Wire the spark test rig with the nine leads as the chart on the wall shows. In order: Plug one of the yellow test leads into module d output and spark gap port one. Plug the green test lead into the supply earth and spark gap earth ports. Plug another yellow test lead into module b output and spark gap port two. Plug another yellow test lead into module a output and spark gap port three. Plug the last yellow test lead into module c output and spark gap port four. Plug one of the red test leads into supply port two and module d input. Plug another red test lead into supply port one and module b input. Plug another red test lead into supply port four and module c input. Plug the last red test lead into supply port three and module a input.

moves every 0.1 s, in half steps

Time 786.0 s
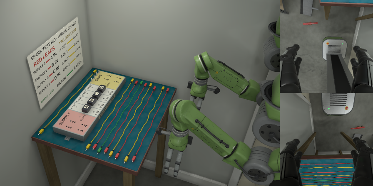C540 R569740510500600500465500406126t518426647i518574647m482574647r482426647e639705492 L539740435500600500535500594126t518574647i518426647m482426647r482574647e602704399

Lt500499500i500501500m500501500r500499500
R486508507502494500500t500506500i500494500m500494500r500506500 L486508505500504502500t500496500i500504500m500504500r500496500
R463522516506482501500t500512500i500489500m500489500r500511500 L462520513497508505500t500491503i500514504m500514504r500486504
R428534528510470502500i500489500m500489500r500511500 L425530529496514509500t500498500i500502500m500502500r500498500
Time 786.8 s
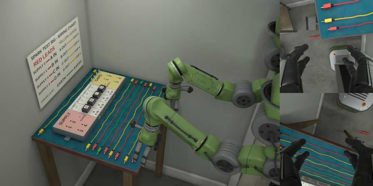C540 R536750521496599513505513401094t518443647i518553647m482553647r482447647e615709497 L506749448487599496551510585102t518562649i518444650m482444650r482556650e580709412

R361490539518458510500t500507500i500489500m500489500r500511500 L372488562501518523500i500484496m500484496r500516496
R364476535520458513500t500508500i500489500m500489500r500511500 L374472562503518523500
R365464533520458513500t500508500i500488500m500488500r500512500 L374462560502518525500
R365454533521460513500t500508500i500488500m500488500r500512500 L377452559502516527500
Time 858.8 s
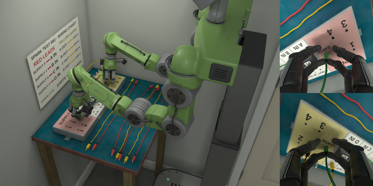C540 R459757582488599499519501402025t518480646i518521647m482508641r482490641e536715558 L431757512493599509420500439024t518520647i518480646m482491642r482509642e501715472

R506516499 L501516496
R502506500 L501504502
R500496502 L501496504
R500492500 L499490504
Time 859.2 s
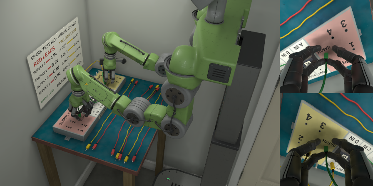C540 R458757582490599498519500402025t518480646i518521647m482508642r482490642e535714558 L431757512495600508420501440024t518520647i518480646m482491642r482509642e501714472

R502492500
R502496500 L502494500
R504504499 L504502499
R507510498m500486493 L507510498
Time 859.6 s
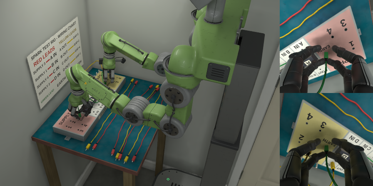C540 R458756582491600498519500402025t518480646i518521647m482509642r482491642e535714558 L431756512495600508420501439024t518520647i518480646m482491643r482509643e500713472

hold
R504510499 L504510499
hold
hold
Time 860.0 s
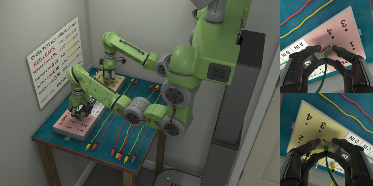C540 R459757582490599498519500402025t518480646i518521647m482509642r482491642e535714558 L431756512494600508420500439024t518520647i518480646m482491643r482509643e501713472

hold
hold
R502508499t500501500i500499500m500507504r500493504 Lt500499499i500502499m500494503r500506503
Rt500505499i500492498m500501502r500499502 L500508500t500495499i500507498m500500502r500500502
R502506500t500511496i500484494m500493498r500507498 Lt500490497i500514496m500506499r500494499
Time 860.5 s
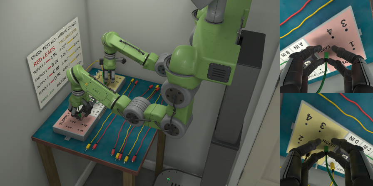C540 R459757582490600498519500402018t518483646i518517646m482511644r482488644e535714558 L431757512495600508420500440018t518517646i518484645m482489644r482510644e500714472

R500502500t500511496i500483494m500488496r500512496 L502504499t500491497i500513496m500509497r500491497
R502498499t500498502i500503502m500507503r500493503 L502502499t500502501i500497502m500493502r500508502
R502498499t500493503m500509503r500491503 L502500499m500491503r500510503
R502494499t500493503m500512503r500488504 L502494499m500489503r500511503
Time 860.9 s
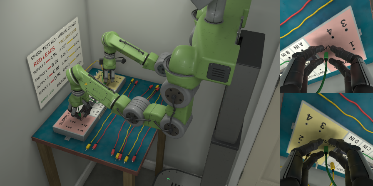C540 R459757582491600498519500402014t518484646i518514646m482516646r482484646e535714558 L431757512495600508420501440015t518516646i518485646m482484646r482516646e500713472

R502486499m500506501 L502486499m500494502r500506502
R504478499500498498500m500501500r500499500 L504480499m500499500r500501500
R507474498502498499500 L507474498498502500500i500499500m500502499r500498499
R511464498505496497500m500498500r500503499 L510464492496506501500
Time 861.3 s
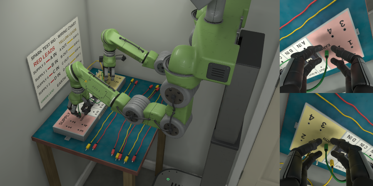C540 R459752582492600499520501402018t518483647i518517647m482519647r482481647e535711558 L431752512495600507420500440018t518518646i518483647m482481647r482519646e500711472

R516456500506492493500 L512456486492510500500r500498500
R526456504509484488500 L516458477484514498500m500501500
R537466509514478485500 L518466467478520497500
R548482516518474478500 L523480456472526497500
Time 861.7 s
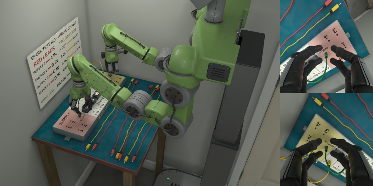C540 R465744584500600507533507406018t518483647i518517647m482518647r482482646e535706557 L435744506496600495413494451019t518518646i518483647m482482646r482517647e501705473

R553494519521470474500 L527494447466530496500
R557502520523468471500 L528502443462532495500
R559506520523468471500 L528506443462534495500
R557506520523466471500 L528508443463534493500
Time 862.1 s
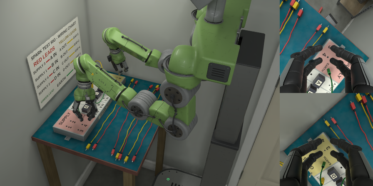C540 R477744590516595526556513418018t518483647i518517647m482517647r482482646e538707554 L440744494495595471404488476019t518518646i518483647m482483646r482517647e506705472

R557506520523466471500 L528508445462532495500
R557510518523468471500 L527510447462532495500
R554514517523468471500 L529514449462534495500
R548524516524466469500e531544483 L525524455462534495500e520516494
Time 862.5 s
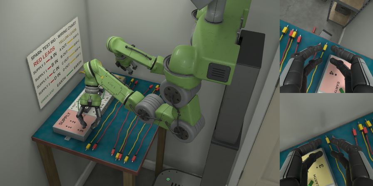C540 R489746595526585547577512437018t518483647i518517647m482517647r482482646e545713551 L446747482489585448401489503019t518518646i518483647m482483646r482517647e513708470

R540532512523466471500 L521534462462532495500
R533542508523468473500 L518544469464532496500
R525550506521472474500e537536484 L516550477468530496500
R522548503518476478500e534514488 L514548483474524498500e515536495
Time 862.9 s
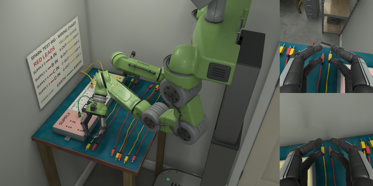C540 R495755597528570565590504457018t518483647i518517647m482517647r482482646e552723547 L449756476478570432404497527019t518518646i518483647m482483646r482517647e520717468

R518540500514480483500 L513542487480518499500
R515528497509488490500 L513530491488512499500
R511516496505494497500 L510518494494508499500
hold
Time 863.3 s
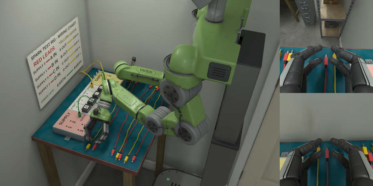C540 R498760597527564572593500465018t518483647i518517647m482517647r482482646e557726546 L451761474474565429406501535019t518518646i518483647m482483646r482517647e523721466

R502502499
hold
hold
R505514495500500498500 L506512501500500502500
R506528491 L512524503
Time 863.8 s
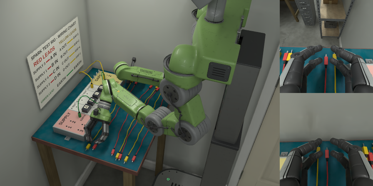C540 R498762597527564572593500465018t518483647i518517647m482517647r482482646e558727546 L451762474473565429406500535019t518518646i518483647m482483646r482517647e524721466

R506526493 L510524502
R503514497 L504516499
R507508496 L507508498
R514506493 L514504495
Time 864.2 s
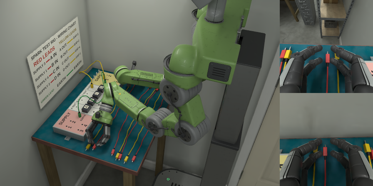C540 R499766596528564572593500464018t518483647i518517647m482517647r482482646e559728546 L452766475473564428406500535019t518518646i518483647m482483646r482517647e524723465

R523504489 L525504492
R532504487 L532504487
R537502484r500501500 L536504486
R537500484 L536500486
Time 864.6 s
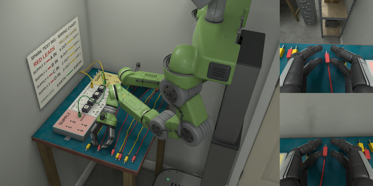C540 R505767593527564572594500465018t518483647i518517647m482517647r482482646e565728545 L458767473473565429406500535019t518518646i518483647m482483646r482518647e529723462

R534500486 L534500486
R532498487 L532498485
R520488493 L521488491
R504478501498500500500 L503478497
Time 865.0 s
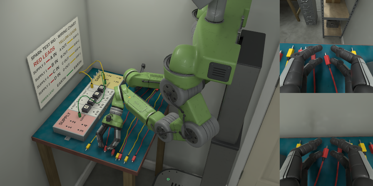C540 R511766591527564572594500465018t518483647i518517647m482517647r482483646e571727545 L464766470473565429407500535019t518518646i518483647m482483646r482517647e533721458

R481480518487502503500 L473482500512498495500
R461490536477502509500 L446490502525498490500
R448496547471500511500 L430494502534500486500
R445496551470498513500 L426496501536502486500
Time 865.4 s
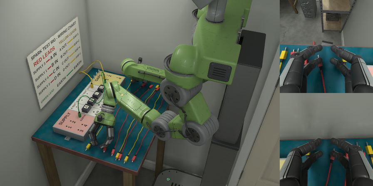C540 R503764597525575561593499464018t518483647i518517647m482517647r482483646e563726546 L455764471478576439406501534019t518518646i518483647m482483646r482517647e528721460

R447494549470498513500 L428496501534502488500
R454494545474500512500 L436496501531500489500
R473496526486500509500 L463496499520500494500
L488496499
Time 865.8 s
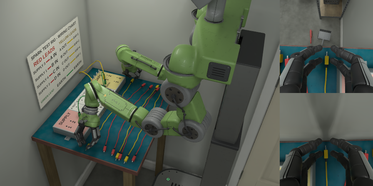C540 R493764605519586547593499464018t518483647i518517647m482517647r482483646e554723551 L442764471485589457406501534019t518518646i518483647m482483646r482517647e519719462

R502498499
hold
R502498499500500500500 L502500499
hold
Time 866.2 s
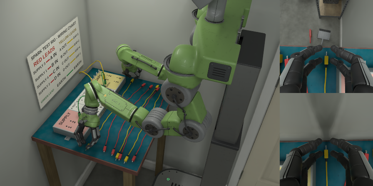C540 R494763605518586547594499465018t518483647i518517647m482517647r482483646e554724551 L442764471484589457406500535019t518518646i518483647m482483646r482517647e520719462

R500504500 L500504498
R502512499 L503512497500502498500
R505514497 L505516497
R505512497 L505514497
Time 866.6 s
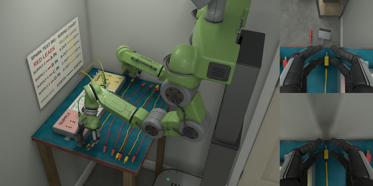C540 R494765605519586547593499464018t518483647i518517647m482517647r482483646e554724551 L442766471485589457407501536019t518518646i518483647m482483646r482517647e520720462

R507510496 L509510498
R514506491 L515506495
R518502486504500499500 L523502499495500503500
R518500478516500494500 L528500505484500508500
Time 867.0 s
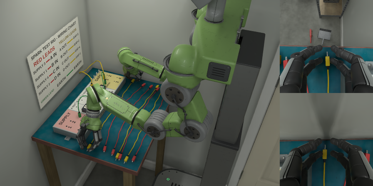C540 R496767604519586548593500464018t518483647i518517647m482517647r482483646e557725550 L445768471484588456407500536019t518518646i518483647m482483646r482517647e522721461

R515502473525500490500 L529500509472500512500
R510502474529500489500 L526500512466500512500
R507502479530500487500 L520502511464500514500
R506502485530500487500 L515502508466500514500
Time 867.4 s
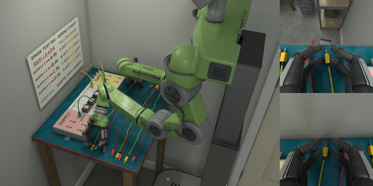C540 R498767599524575562593500465018t518483647i518517647m482517647r482483646e559727547 L450767472477577440407500536019t518518646i518483647m482483646r482517647e525723463

R504504493523500489500 L509504504472500512500
R500504500 L502504500
R498502501 L496502499
hold
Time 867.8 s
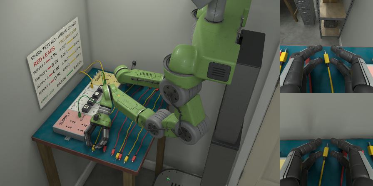C540 R498768599528564571593499464018t518483647i518517647m482517647r482483646e558728546 L450768473473565429407500536019t518518646i518483647m482483646r482517647e524724465

Lr500501500
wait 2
L501500502
L503498505r500501500
hold
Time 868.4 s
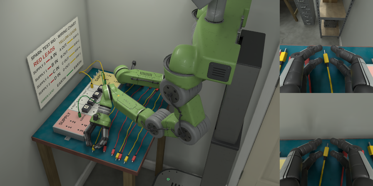C540 R498768599528565571593499464018t518483647i518517647m482517647r482483646e557728546 L450768473473565429407500536019t518518646i518483647m482483646r482517646e524723465

hold
hold
Lm500515494r500485494
hold
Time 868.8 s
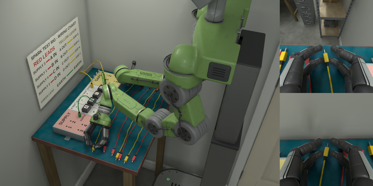C540 R498768599528565571593499464018t518483647i518517647m482517647r482483646e557728546 L450768473473565429407500536019t518518646i518483647m482488645r482513645e524723465

Lm500515494r500485494
Lm500515493r500485493
hold
hold
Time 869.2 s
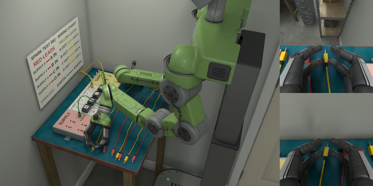C540 R498768599528565571593499464018t518483647i518517647m482517647r482483646e557728546 L450768473473565429407500536019t518518646i518483647m482488644r482512644e524723465

hold
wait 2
Rm500485494r500515494
hold
Rm500485494r500515494
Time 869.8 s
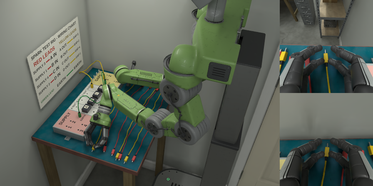C540 R498768599528565571593499464018t518483647i518517647m482512645r482488644e557728546 L450768473473565429407500536019t518518646i518483647m482488644r482512644e524723465

Rm500485493r500515493
hold
hold
hold
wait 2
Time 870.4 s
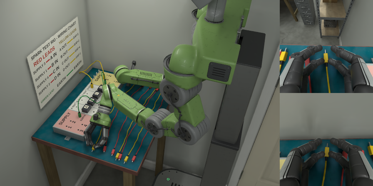C540 R498768599528565571593499464018t518483647i518517647m482512645r482489644e557728546 L450768473473565429407500536019t518518646i518483647m482488644r482512644e524723465

R500494500 L500494500
R498486500 L498486501
R494476501497502503500 L493476502504496499500
R489470502494506509500 L490470506510494500500
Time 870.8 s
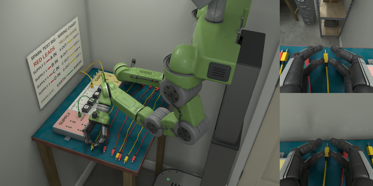C540 R497764599527566570593500463018t518483647i518517647m482512645r482489644e557727546 L449764474474567430406500534019t518518646i518483647m482488644r482511644e523722466

R483464504487512513500 L485462511518490500500
R477458503481516518500 L480458516527484500500
R473458502474520525500 L475458519535478498500
R471460501471524528500 L473462520542476498500
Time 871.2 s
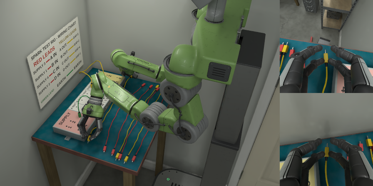C540 R492757599525578558588506454018t518483647i518517647m482512645r482489644e551722549 L445758477481578440403494523019t518518646i518483647m482488644r482511644e518716468

R471460501468526529500 L472460522543476500500
R471460501468526531500e484470515 L474462523543474500500e467470498
R471462499468526531500e488486516 L475462521545474501500e468476496
R469464499468526529500e486492517 L475462521545474501500e469478493
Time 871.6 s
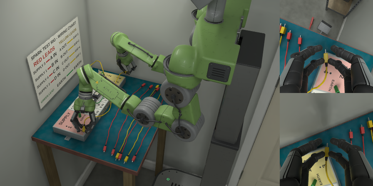C540 R485749598513594530574511434018t518483647i518517647m482512645r482489644e546715554 L438749483490595469401489499019t518518646i518483647m482488644r482511644e511710467

R468464495466526529500e486490517 L474464523544476498500e469480491
R467466492466526529500 L476466525544476498500e471484491
R465468490470526530500 L478470532542480498500e475490492
R467474490473526528500 L483474543539488499500
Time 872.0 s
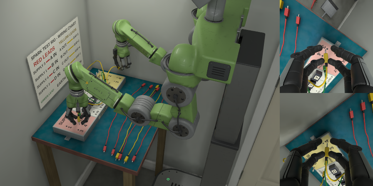C540 R477743596496600507557508419018t518483647i518517647m482512645r482489644e543710559 L433743491494600498402494481019t518518646i518483647m482488644r482511644e505706465

R474484496479526528500e507490512 L490484559535498498500e490500498
R477492501484528525500e510502509 L496488575532506495500e479500509
R479500503486530523500 L501496589528516494500e477496517
R479504503489532522500e505510503 L503502597526522496500e478496524
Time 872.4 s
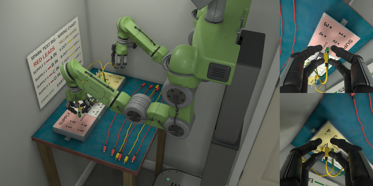C540 R471742596481598498540506409018t518483647i518517647m482512645r482489644e545710561 L432741505497598518401500485019t518518646i518483647m482488644r482511644e501705467

R477504501491532520500e511520498 L503504599523524497500e488496514
R478506499491532520500 L502504595523526497500
R479510501493532519500 L496508585523532497500
R480512506495534519500 L490510576521536497500
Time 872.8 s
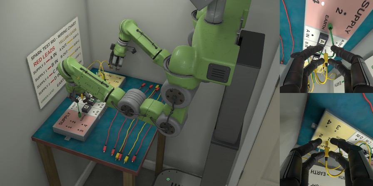C540 R465743596465594498514503401018t518483647i518517647m482512645r482489644e547714560 L431743528506593536400504508019t518518646i518483647m482488644r482511644e495704473

R481518510496534518500 L485518562519540496500
R482520516498534516500 L479522553519544498500
R485526519499534514500 L478528542518544500500
R488528516499530512500 L481530535516538502500
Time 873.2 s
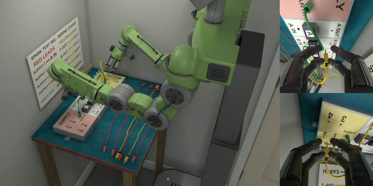C540 R461749600456590506488501401018t518483647i518517647m482512645r482489644e550720559 L426748539521588543408503539019t518518646i518482647m482488644r482511644e484702478

R491530512500522510500 L486530525512530501500
R494528509500516508500 L490530516508520502500
R499522506501510504500 L494524507503512503500
R500516502 L498518501501506502500
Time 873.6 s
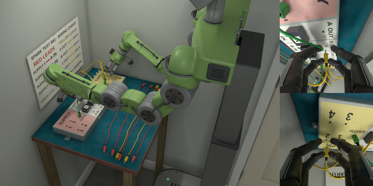C540 R459754602453588511478500402018t518483647i518517647m482512645r482489644e552723558 L424754542527586544414501551020t518518646i518482647m482488644r482511644e477701481

R500508498 L500508500
R502502499500502500500
hold
hold
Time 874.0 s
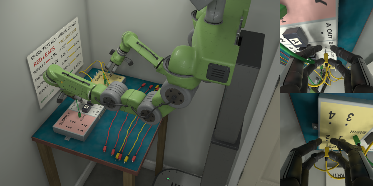C540 R459755602453588511477500403018t518483647i518517647m482512645r482489644e552724557 L424754543526586544414500551019t518518646i518482647m482488644r482511644e477701481

hold
hold
hold
hold
R503504497509498498500 L503504497506500508500
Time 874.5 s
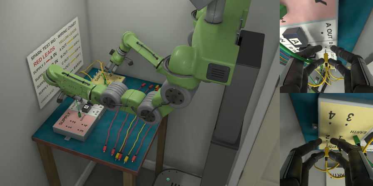C540 R459755602453588511477500403018t518483647i518517647m482512645r482489644e552724557 L424754543526586544414500551019t518518646i518482647m482488644r482511644e477701481

R505508495517498496500 L503510495511500515500
R505508495513498497500 L505510495508500510500
R501506496 L505506497
R496504499 L503506503502500500500
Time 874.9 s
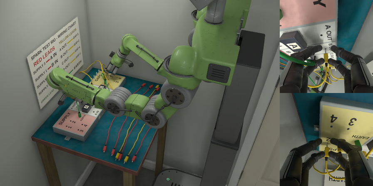C540 R460757602454587517479508403018t518483647i518517647m482512645r482489644e553725556 L424756542520585548414492551019t518518646i518482647m482488644r482511644e481707479

R494504501 L505506505
R496504501 L505504505
R498504500 L505502503
R500504498 L504502499
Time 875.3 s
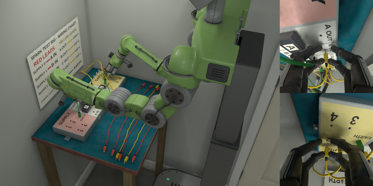C540 R458758602454587517479508403018t518483647i518517647m482512645r482489644e552725556 L424758543520585548414492551019t518518646i518482647m482488644r482511644e482708479

R505504497 L503502497
L501502496
hold
hold
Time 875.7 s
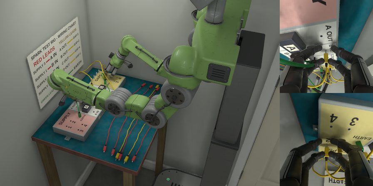C540 R459758602454587517479508403018t518483647i518517647m482512645r482489644e553726556 L424758543520585549414491551019t518518646i518482647m482488644r482511644e481708479

hold
R502500499496500489500 L501500496491500504500
R505500497493500480500 L498498493481500510500
R505498497492500471500 L498496493476500513500
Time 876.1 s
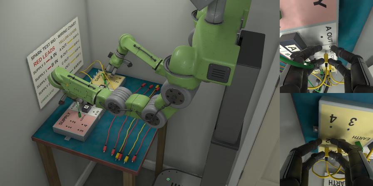C540 R459758602460591515479507402018t518483647i518517647m482512645r482489644e549723557 L424758542518588543415492552019t518518646i518482647m482488644r482511644e482707481

R506498499491500467500 L499496494473500516500
R504498499491500467500 L500498498471500518500
R502498499493500470500 L500498498472500516500
R500502500495500476500 L502500500481500512500
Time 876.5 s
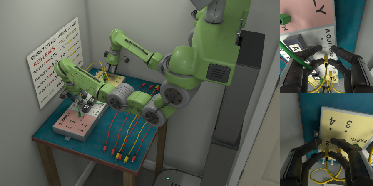C540 R460758601482598511481507402018t518483647i518517647m482512645r482489644e539715562 L423758541508597525415493553019t518518646i518482647m482489644r482511644e484705485

R500506500497500487500 L502504500
R502510499499500498500 L502508499500500500500
R504510499501500504500 L502510499503500497500
R504508499 L502510499
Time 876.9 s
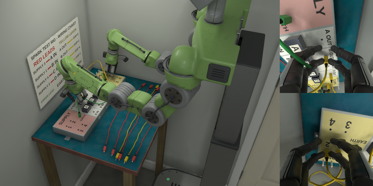C540 R460759601486598510481507402018t518483647i518517647m482512644r482489643e537714562 L423758541506597522416493553019t518518646i518482647m482489644r482511644e485706486

hold
R502506500500500500500
hold
Rt500498500i500503500m500509502r500490503 Lt500503500i500497500m500490503r500510503
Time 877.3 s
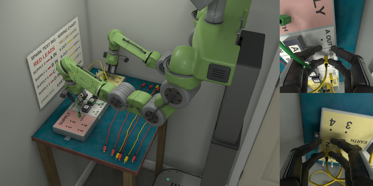C540 R460759601484598510481507402018t518483647i518517647m482512644r482489643e538715562 L423758541506597523416493553019t518518646i518482647m482489644r482511643e484706486

R500500498t500497500m500511503r500487504 L502500499m500488503r500513504
R500496498499500498500i500503500m500512503r500486504 L504496499t500503500m500486503r500514504
R499488498498502500500m500506501r500493502 L504490501498498501500m500493501r500507502
R500488498496502499500r500500499 L504490501494498501500m500499500r500501500
